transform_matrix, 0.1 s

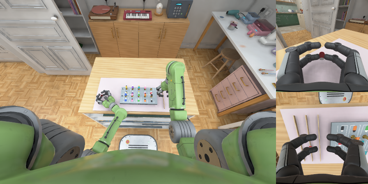R 436 -186 111, -8 0 -100, 0 100 0, 23, tips 19 -20 131, 18 19 130, -18 20 131, -18 -19 130. L 456 307 59, 66 74 -14, 75 -67 0, 7, tips 18 13 130, 18 -10 130, -18 -14 131, -18 14 131. Base. Camera 98 2 754, 48 1 -87, 2 -100 0
right matrix: -0.997 0.002 -0.080 0.436 0.002 1.000 -0.004 -0.186 0.080 -0.005 -0.997 0.111; gripper: 0.023; thumb: 0.019 -0.020 0.131; index: 0.018 0.019 0.130; middle: -0.018 0.020 0.131; ring: -0.018 -0.019 0.130
left matrix: 0.094 0.746 0.659 0.456 0.104 -0.666 0.739 0.307 0.990 -0.001 -0.140 0.059; gripper: 0.007; thumb: 0.018 0.013 0.130; index: 0.018 -0.010 0.130; middle: -0.018 -0.014 0.131; ring: -0.018 0.014 0.131
base: 0.000 0.000 0.000

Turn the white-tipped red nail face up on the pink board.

right matrix: -0.997 0.002 -0.080 0.436 0.002 1.000 -0.003 -0.186 0.080 -0.004 -0.997 0.111; index: 0.018 0.019 0.131
left matrix: 0.048 0.747 0.663 0.455 0.056 -0.665 0.745 0.307 0.997 0.001 -0.074 0.053; thumb: 0.018 0.014 0.130; middle: -0.018 -0.010 0.129; ring: -0.018 0.010 0.129
